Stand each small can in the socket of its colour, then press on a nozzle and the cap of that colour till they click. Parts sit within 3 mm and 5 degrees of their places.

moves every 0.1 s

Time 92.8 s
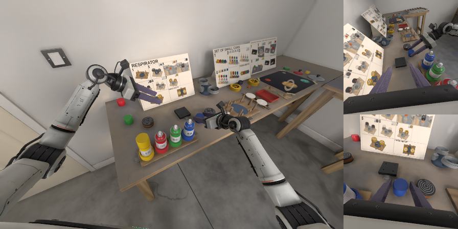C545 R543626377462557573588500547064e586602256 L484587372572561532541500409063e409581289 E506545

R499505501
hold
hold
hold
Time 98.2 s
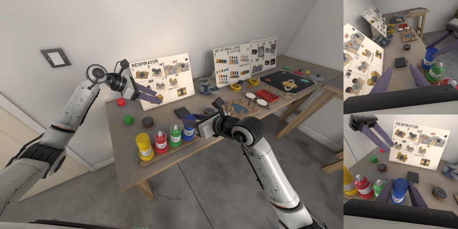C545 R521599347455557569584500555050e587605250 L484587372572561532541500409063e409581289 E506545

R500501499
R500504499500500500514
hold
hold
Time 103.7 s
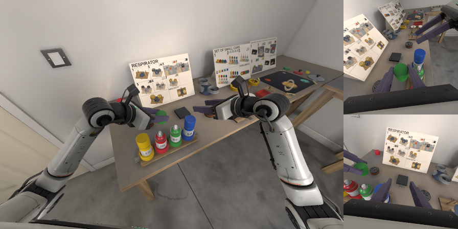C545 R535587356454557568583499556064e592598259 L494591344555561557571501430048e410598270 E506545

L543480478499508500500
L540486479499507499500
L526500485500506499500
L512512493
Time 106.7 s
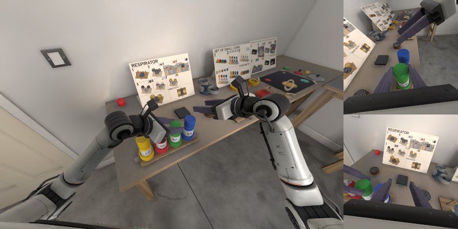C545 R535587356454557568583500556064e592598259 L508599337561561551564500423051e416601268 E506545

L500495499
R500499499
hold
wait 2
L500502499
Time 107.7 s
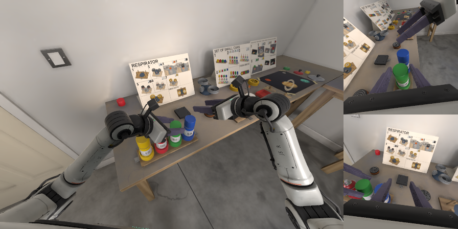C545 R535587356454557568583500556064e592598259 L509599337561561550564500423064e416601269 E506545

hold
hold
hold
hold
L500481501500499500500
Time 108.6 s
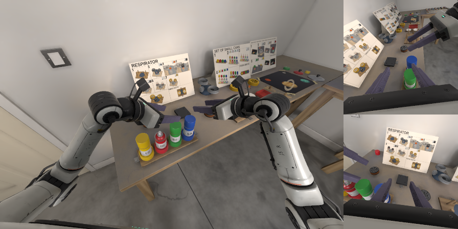C545 R535587356454557568583500556064e592598259 L499585344556561557571500429078e417597277 E506545

L457505532500492500500e481498490
L456512533500492500500e479498487
L456513533501492500500e480498486
L455514533501492500500e482498488
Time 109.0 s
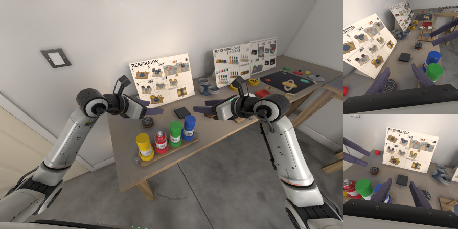C545 R535587356454557568583500556064e592598259 L482589356550560562578500437078e408596272 E506545

L456513532501493500500e485498490
L456513532501493500500
L456513533501492500500
L455513533501492500500
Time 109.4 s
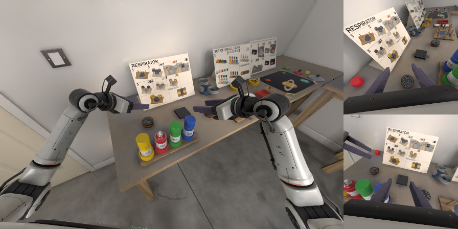C545 R535587356454557568583500556064e592598259 L460596373542560568585500447078e402594269 E506545

L455513532501492500500
L456513532501492500500
L456512532501492500500
L456512532501492500500
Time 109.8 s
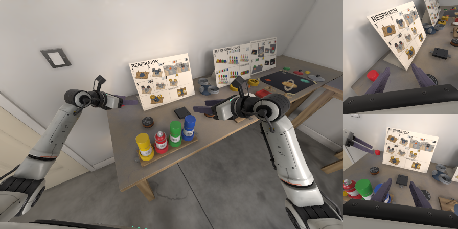C545 R535587356454557568583500556064e592598259 L440602387534559573590500457078e399591270 E506545

L456513532501492500500
L456513532501492500500e504495512
L456513532501492500500e506494515
L457514532501492500500e507491517
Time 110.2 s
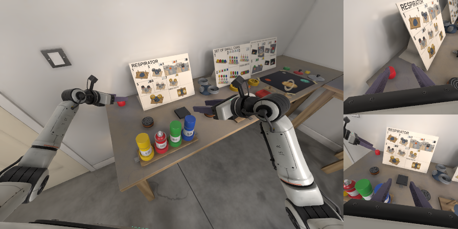C545 R535587356454557568583499556064e592598259 L420608401526558577595500468078e401588275 E506545

L462516530501492500500e508490519
L476518524500494500500e510493517
L490518516
L498511508500498501500
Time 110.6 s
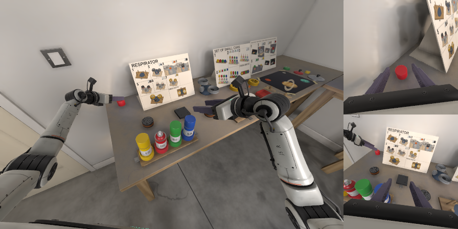C545 R535587356454557568583499556064e592598259 L411614410522558579596499474078e404584283 E506545

L500503503
hold
hold
L501500500
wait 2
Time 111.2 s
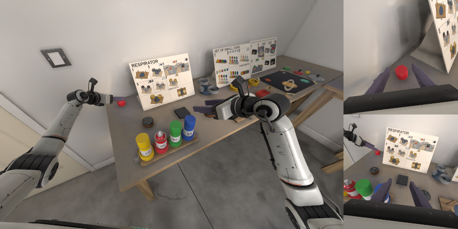C545 R535587356454557568583500556064e592598259 L411615411520558579597500475078e405585283 E506545

L502513507501500499500
L503525513
L504526514
L503520511500500500468
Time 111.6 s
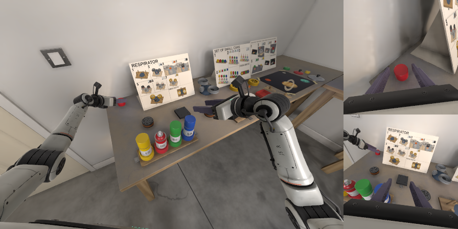C545 R535587356454557568583500556064e592598259 L412623415521557580597499475078e409583287 E506545

L501511506
L500504502
hold
hold
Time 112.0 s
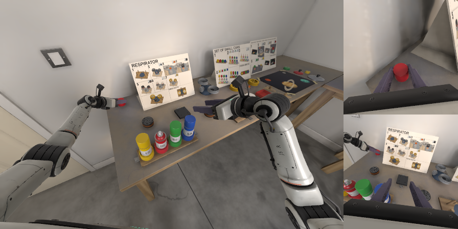C545 R535587356454557568583500556064e592598259 L412626417521557580597499475049e411582289 E506545

hold
hold
L500500500500500500497
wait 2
L506486493500503500500
L513474486500506500500
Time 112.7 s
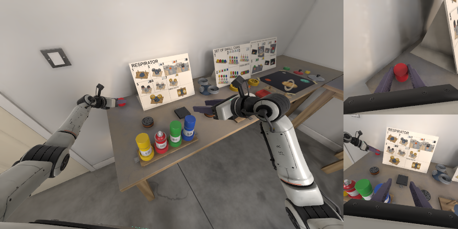C545 R535587356454557568583500556064e592598259 L414624416522557579596499473048e410583288 E506545

L522474475500508500500
L531479467500510500500e486515474
L535482463500511500500e488514474
L536484462500512499500e488510476
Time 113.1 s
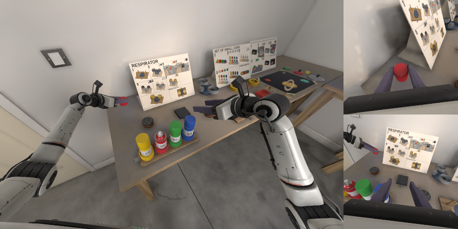C545 R535587356454557568583500556064e592598259 L426614403532557576592500461048e404589277 E506545

L535484462500512499500e488508479
L535484462500512499500
L536484462500512500500
L536484461499512500500
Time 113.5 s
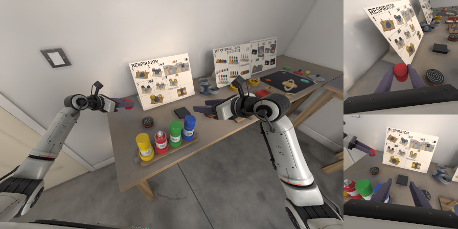C545 R535587356454557568583500556064e592598259 L441607386545556569584501445048e399591268 E506545

L536484461499512499500
L536484461500512499500
L535484461500512499500
L535484461499512499500e498501493
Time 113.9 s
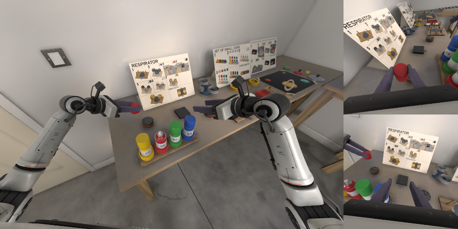C545 R535587356454557568583500556064e592598259 L456600369556556561573501432048e395592263 E506545

L535484461499512500500e499501496
L535484461500512500500e499500498
L535484461500512500500
L535484461499512499500
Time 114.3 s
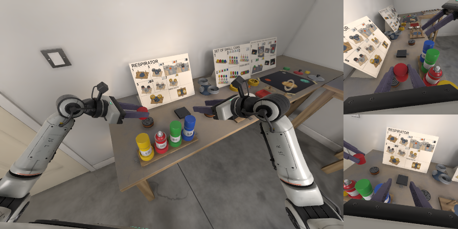C545 R535587356454557568583500556064e592598259 L472593351565557550561501420048e395592261 E506545

L534484461499512499500
L534484461500512500500
L534487461500512500500
L531492463500512500500
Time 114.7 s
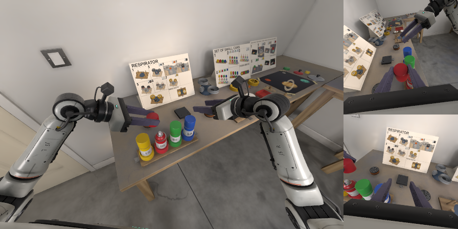C545 R535587356454557568583500556064e592598259 L485587336572557539548501412048e396592264 E506545

L520504476500509499500
L509514489499506499500
L503512497
L501504500500502500500
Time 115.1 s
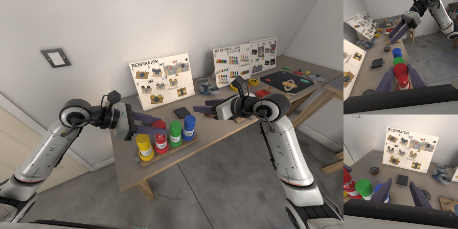C545 R535587356454557568583500556064e592598259 L493589327577557530537500407048e397593263 E506545

L500501500
hold
hold
hold
L499507501e502504495
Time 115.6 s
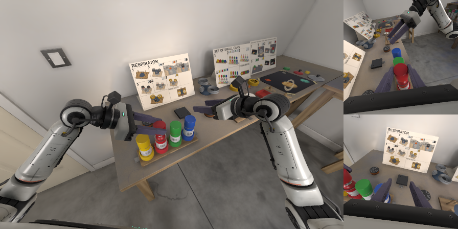C545 R535587356454557568583500556064e592598259 L493590327577557530536500407048e397593263 E506545

L498514501
L498517501
L499518500
L500515500500499500505
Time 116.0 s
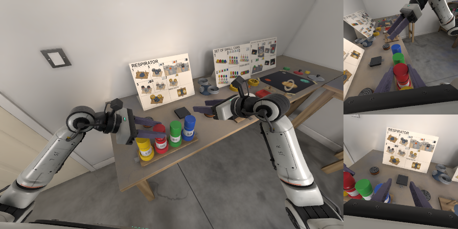C545 R535587356454557568583500556064e592598259 L492597327577557530536500407049e397595258 E506545

L500510500
L500505500
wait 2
L500500500500500500490
hold
L500502500
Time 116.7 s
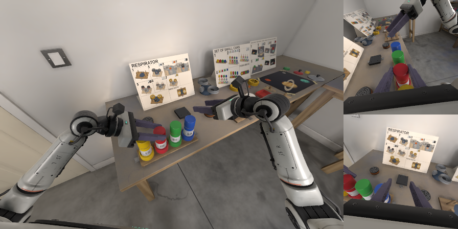C545 R535587356454557568583500556064e592598259 L492600327577557530537500407051e397596256 E506545

L500506500
L500509500
L500513500
L500515500
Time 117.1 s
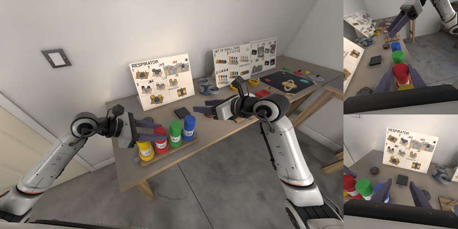C545 R535587356454557568583499556064e592598260 L492600328577555531537501407051e397596256 E506545

hold
L499509500
L499500500
L500495500
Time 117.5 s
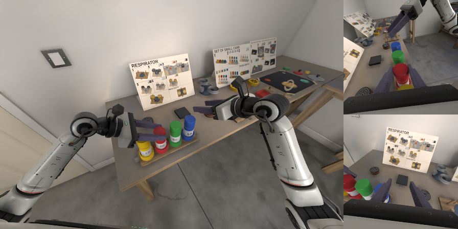C545 R535587356454557568583500556064e592598259 L492600327577556530537500407051e397596256 E506545

hold
L499496499
hold
hold
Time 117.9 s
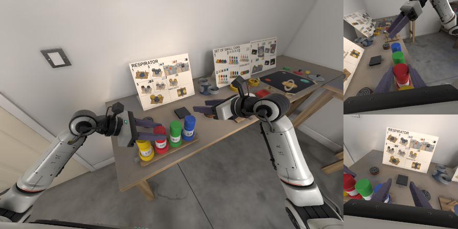C545 R535587356454557568583500556064e592598259 L492598327577556530537500407051e397596257 E506545

hold
L499503500
L499505500500500501513
hold
hold
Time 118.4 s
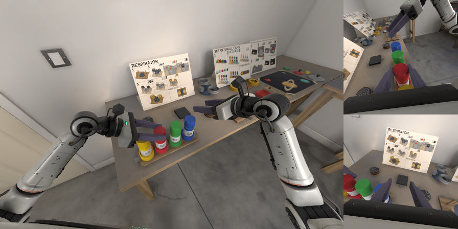C545 R535587356454557568583500556064e592598259 L492600327577556530537500407051e397596256 E506545

L499499500
hold
hold
hold
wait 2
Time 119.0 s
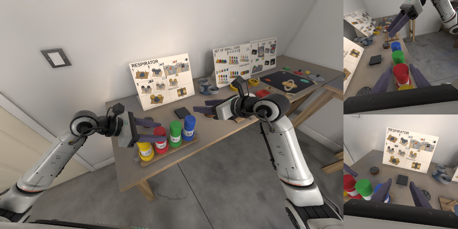C545 R535587356454557568583500556064e592598259 L492599328577557530537500407064e397596257 E506545

L497483500
L492466500e497491516
L480462502
L467465504
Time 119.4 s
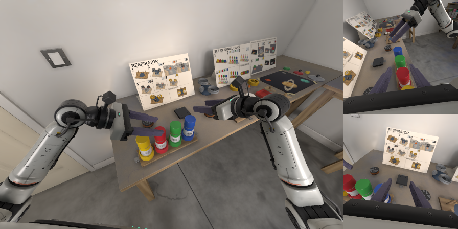C545 R535587356454557568583500556064e592598259 L489590328577557530537500407064e394592261 E506545

L459468504
L458471504
L459473505e485484498
L461475505
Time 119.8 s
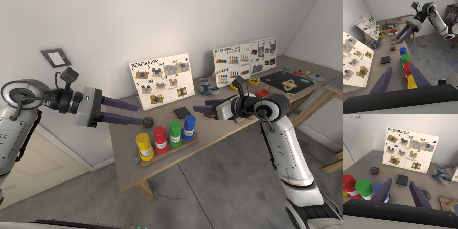C545 R535587356454557568583500556064e592598259 L471576329576557530537500407064e385583260 E506545

L471480503
L481487502
L491495502
L498499501
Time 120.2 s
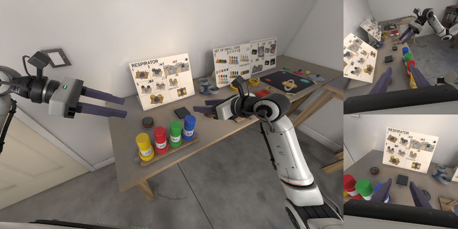C545 R535587356454557568583500556064e592598259 L460568331577557530537500407064e382579260 E506545

hold
hold
hold
hold
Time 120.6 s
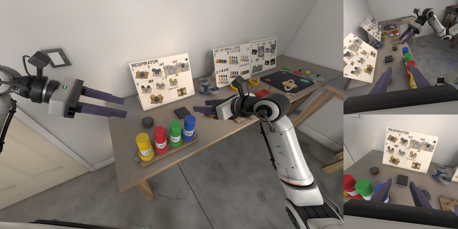C545 R535587356454557568583500556064e592598259 L460568331577557530537500407064e382579260 E506545

hold
hold
hold
hold
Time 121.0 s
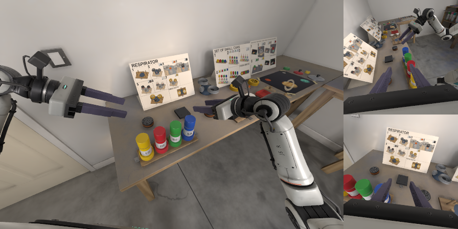C545 R535587356454557568583500556064e592598259 L460568331577557530537500407064e382579260 E506545

done
